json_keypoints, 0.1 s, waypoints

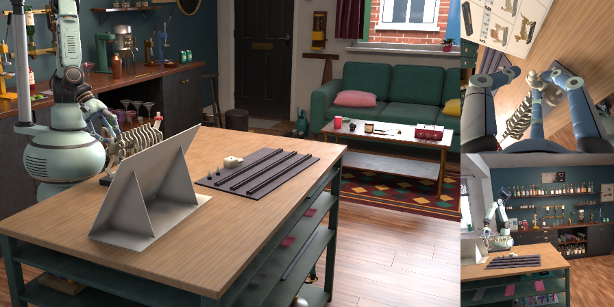R -227 -401 193, -1 -62 -78, 2 78 -62, 35, tips 0 -39 147, 17 8 147, -16 8 147. Base. Camera -1505 -1522 683, 85 42 -32, 45 -89 0
{"arm": {"points": [-225.6, -326.4, 286.7, -227.4, -422.4, 209.6, -226.2, -379.4, 175.6], "thumb": [0.0, -39.3, 146.6], "index": [16.7, 8.4, 147.2], "middle": [-16.1, 8.2, 147.3]}, "base": [0.0, 0.0, 0.000]}

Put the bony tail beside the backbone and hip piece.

{"arm": {"points": [-225.6, -326.4, 283.7, -227.2, -416.6, 202.0, -226.3, -385.2, 177.2], "thumb": [0.0, -39.5, 146.2], "index": [5.9, 6.8, 143.5], "middle": [-4.5, 7.3, 142.6]}, "base": [-0.3, 0.0, 0.000]}
